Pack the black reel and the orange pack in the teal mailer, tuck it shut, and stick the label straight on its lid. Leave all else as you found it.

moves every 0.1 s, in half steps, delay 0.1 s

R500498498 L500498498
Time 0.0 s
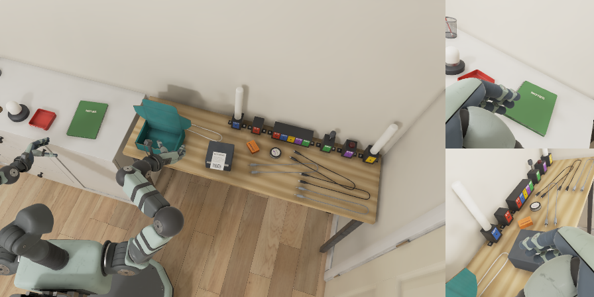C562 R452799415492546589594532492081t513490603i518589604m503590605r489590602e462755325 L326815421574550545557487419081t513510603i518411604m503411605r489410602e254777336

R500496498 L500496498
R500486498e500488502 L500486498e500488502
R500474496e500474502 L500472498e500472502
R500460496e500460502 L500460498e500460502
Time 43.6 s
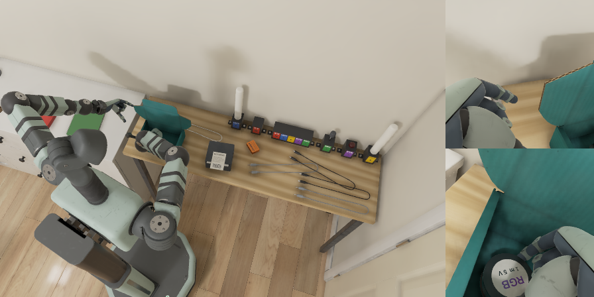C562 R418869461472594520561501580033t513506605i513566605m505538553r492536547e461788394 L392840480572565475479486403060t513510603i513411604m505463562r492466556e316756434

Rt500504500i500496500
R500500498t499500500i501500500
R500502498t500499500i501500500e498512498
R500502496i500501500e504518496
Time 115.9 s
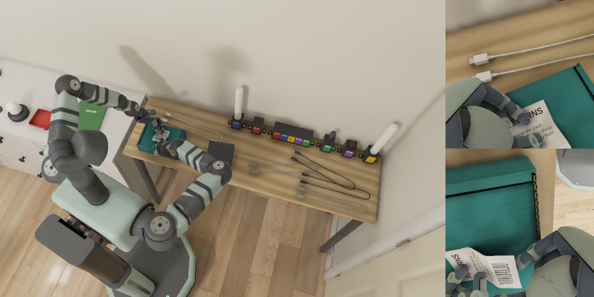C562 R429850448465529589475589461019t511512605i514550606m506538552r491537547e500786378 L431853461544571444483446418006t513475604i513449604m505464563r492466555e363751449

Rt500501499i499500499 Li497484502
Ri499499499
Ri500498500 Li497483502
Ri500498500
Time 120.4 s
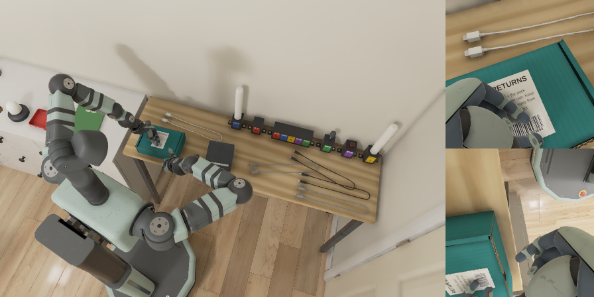C562 R443843425465529589475589461033t512508605i512570606m505537562r491534556e517780359 L427853447544571445483446418006t513475604i514450605m505464563r492466555e359750448

hold
Li499494501
Li498493501
Li498492501
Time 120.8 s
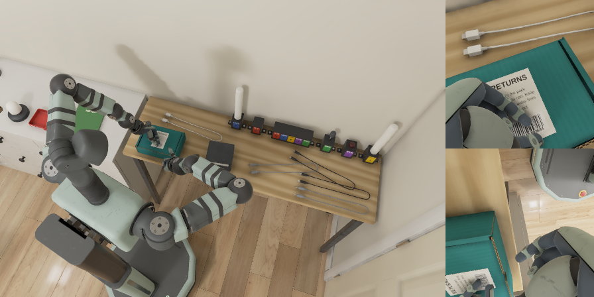C562 R443843425464529589475589461033t512508605i512570606m505537562r491534556e517781359 L427854447544571445483446418005t513475604i514450604m505464563r492466555e359750448

R500498498 Li498492502
Li498491502
hold
Li498490502
Li498489502
R498500498 Lt500501500i498487502
L498490498t500505500i498483502
L498470500t500508500i498477501
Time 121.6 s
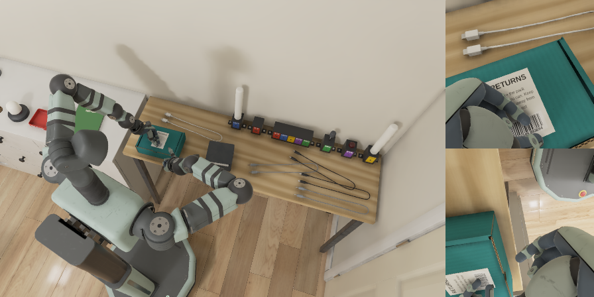C562 R443843425465529589475589461033t512508605i512570606m505537562r491534556e517781359 L427852446544571444483446418012t513478604i512442606m505464563r492466555e358749448

L482460507t500511500i498475499
R500498498 L459462512t500511500i500483498
L441466515t500510500i501498500
L431470518i501505501
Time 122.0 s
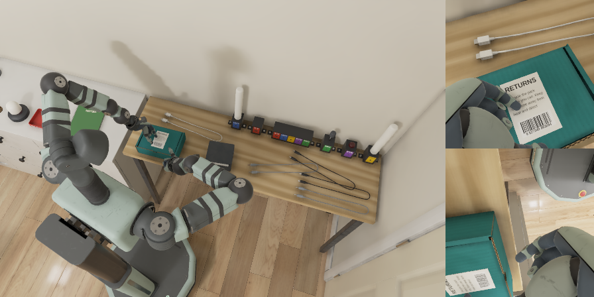C562 R443843425464529589475589461033t512508605i512570606m505537562r491534556e517780359 L418844449544571445483446418034t513490604i512424605m505464563r492466555e349744445

L427472520i501507501
L429472520
L429472518
L429474518
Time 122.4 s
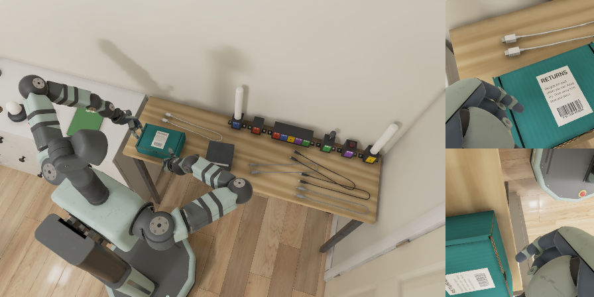C562 R443843425464529589475589461033t512508605i512570606m505537562r491534556e517780359 L402839454544570444483445418033t513492604i513429605m505464563r492466555e334741438

L449480511
L480490505
hold
hold
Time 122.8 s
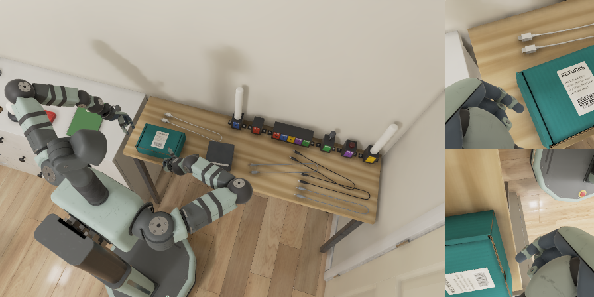C562 R443843425465529589475589461033t512508605i512570606m505537562r491534556e517780359 L398837455544570444483445418033t513492604i513429605m505464563r492466555e328740435

hold
hold
hold
L500498494
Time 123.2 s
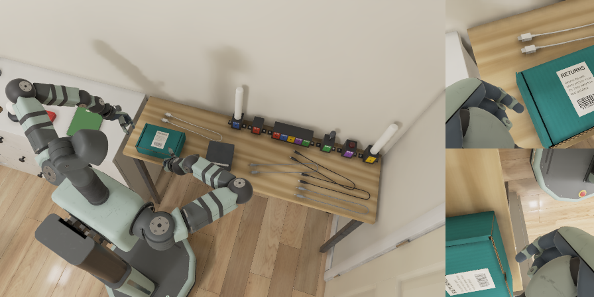C562 R443843425465529589475589461033t512508605i512570606m505537562r491534556e517780359 L398837455544570444483445418033t513492604i513429605m505464563r492466555e329740435

hold
hold
hold
hold
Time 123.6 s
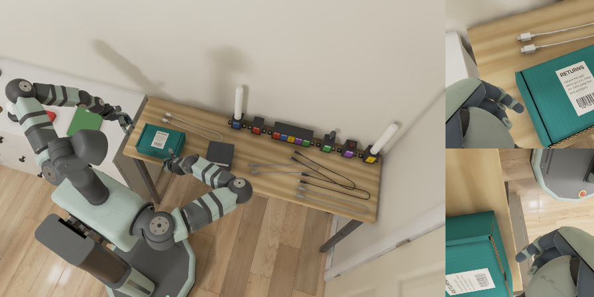C562 R443843425465529589475589461033t512508605i512570606m505537562r491534556e517780359 L398837455544570444483445418033t513492604i513429605m505464563r492466555e329740435

hold
hold
hold
hold
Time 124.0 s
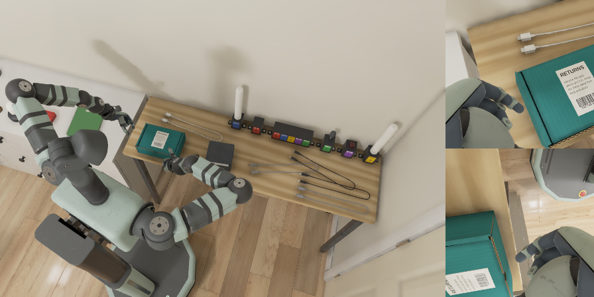C562 R443843425465529589475589461033t512508605i512570606m505537562r491534556e517780359 L398837455544570444483445418033t513492604i513429605m505464563r492466555e329740435

hold
hold
hold
hold
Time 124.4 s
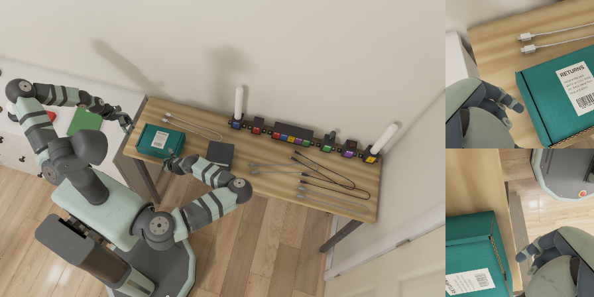C562 R443843425465529589475589461033t512508605i512570606m505537562r491534556e517780359 L398837455544570444483445418033t513492604i513429605m505464563r492466555e329740435

done
